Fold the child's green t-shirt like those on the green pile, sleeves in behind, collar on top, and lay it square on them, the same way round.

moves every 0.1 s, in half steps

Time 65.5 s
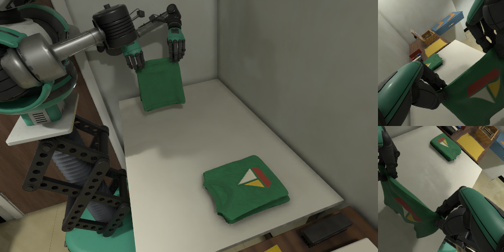C538 R438583474501597525550521416001t515534625i522550626m504552625r487548622l472549609e446527404 L472583486489597478485521597003t515464625i522447627m503446626r487452622l473451609e399567514

B503494499
B503493498
L498498498 B504492498
B504491498
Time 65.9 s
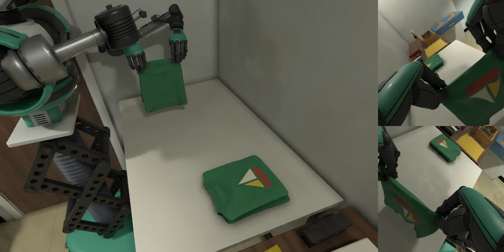C538 R440583471501597525549521415001t515534625i522550626m504552625r487548622l472549609e448527401 L475583483489597478486521597003t515464625i522447627m503446626r487452622l473451609e402567512

B504491497
B504491497
B505490497
B505489498
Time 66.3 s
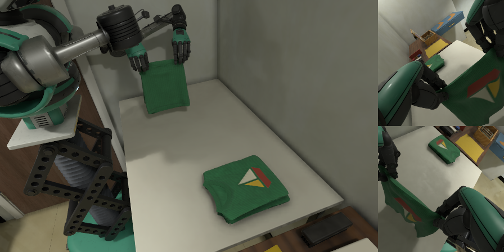C538 R444583467502597525549521415002t515534625i522550626m504552625r487548622l472549609e451527397 L478583479489597478486521597003t515464625i522447627m503446626r487452622l473451609e405567509

B505490497
B504491497
B504491497
B504491498
